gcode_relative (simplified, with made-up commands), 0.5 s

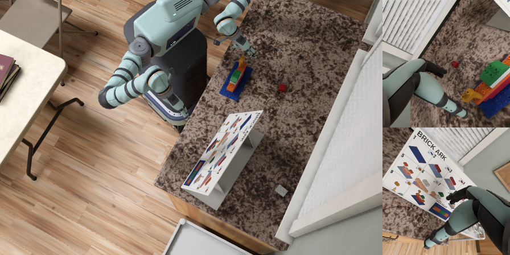R 476 -315 292, 0 0 -100, 100 0 0, 81, tips 13 -10 103, 18 89 104, 3 90 105. L 440 105 185, -1 8 -100, -95 -30 -2, 80, tips 13 7 104, 18 -86 105, 4 -86 105. Base. Camera 1010 -648 1870, -27 19 -95, 69 73 -5

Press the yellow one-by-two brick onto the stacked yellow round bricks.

M2
